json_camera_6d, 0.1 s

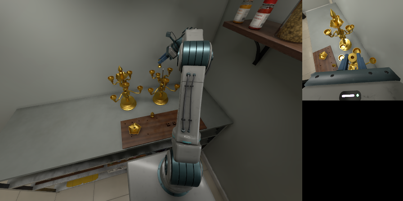R 62 -272 762, -68 41 61, 14 -74 66, 25. Base. Camera 784, 0 -66 -75
{"arm": {"position": [0.062, -0.272, 0.762], "rotation": [-0.719, -0.533, -0.446, 0.139, -0.739, 0.659], "gripper": 0.025}, "base": [0.000, 0.000, 0.000]}

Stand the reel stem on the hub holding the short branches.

{"arm": {"position": [0.071, -0.271, 0.763], "rotation": [-0.719, -0.526, -0.455, 0.139, -0.750, 0.646], "gripper": 0.000}, "base": [0.000, 0.000, 0.000]}
